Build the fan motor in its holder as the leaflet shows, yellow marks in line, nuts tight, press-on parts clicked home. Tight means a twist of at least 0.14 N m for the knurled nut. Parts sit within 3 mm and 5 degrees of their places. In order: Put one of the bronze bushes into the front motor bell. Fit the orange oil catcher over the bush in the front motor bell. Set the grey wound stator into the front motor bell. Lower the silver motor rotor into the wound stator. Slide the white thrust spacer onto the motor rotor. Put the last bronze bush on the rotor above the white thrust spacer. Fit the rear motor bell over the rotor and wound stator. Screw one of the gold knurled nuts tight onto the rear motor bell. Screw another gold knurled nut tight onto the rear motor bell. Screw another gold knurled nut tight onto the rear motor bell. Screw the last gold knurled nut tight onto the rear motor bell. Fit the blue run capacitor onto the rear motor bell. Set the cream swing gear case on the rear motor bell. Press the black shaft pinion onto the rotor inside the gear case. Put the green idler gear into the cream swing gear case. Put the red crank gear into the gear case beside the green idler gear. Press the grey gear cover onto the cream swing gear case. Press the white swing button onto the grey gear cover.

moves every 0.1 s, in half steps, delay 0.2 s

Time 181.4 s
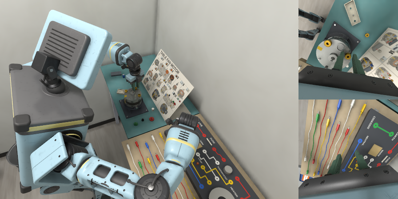C548 R542698348500600500548500588042e507637279 L483705454500600500553500584025e417647492

L500500500500390500500e499490498
L500498500500388500500
L500500500500386500500
L500504500498388501500e502496499
L500500500500390500500
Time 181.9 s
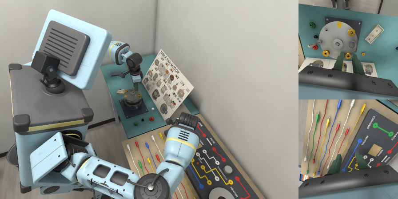C548 R542698348500600500548500588042e507636279 L483705454500600500451499587025e417645491

L500498500500388500500e499488498
L500500500500384500500
L500500500500382500500
L500502500500382500500e497488499
L500500500500398500474
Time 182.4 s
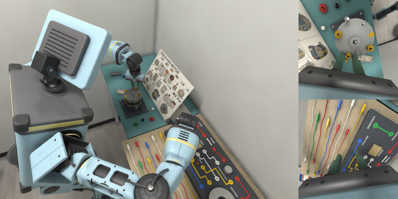C548 R542698348500600500548500588042e507636279 L483705454499600500400499498025e417643491

L500498500500442500500
L500500500500482500500
hold
L500500500500514500500
L500500500500560500500
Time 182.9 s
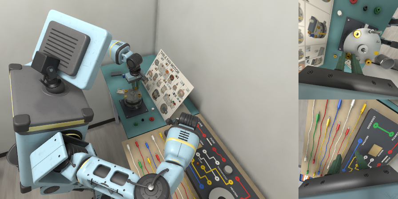C548 R542698348500600500548500588042e507636279 L483705454499600500412500452018e417641491

L500500500500600500500
L500500500500616500500e501508502
L500500500500618500500
L500500500500614500500e497502502
L500500500500614500500
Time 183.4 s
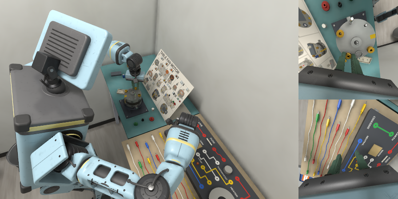C548 R542698348500600500548500588042e507637279 L483705454499600500406499535018e417644491

L500500500500612500500
L500500500500612500500e501510502
L500500500500612500500
L500500500500612500500e498504501
L500500500500612500500
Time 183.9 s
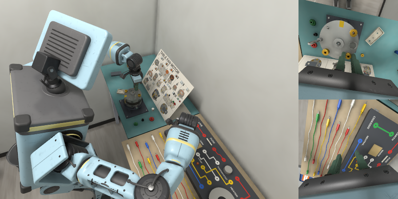C548 R542698348500600500548500588042e507637279 L483705454500600500485500599018e417646492

L500500500500612500500
L498500501500612500500e498502501
L498500501500612500500
L498500501500612500500
L500500500500612500500e500502500
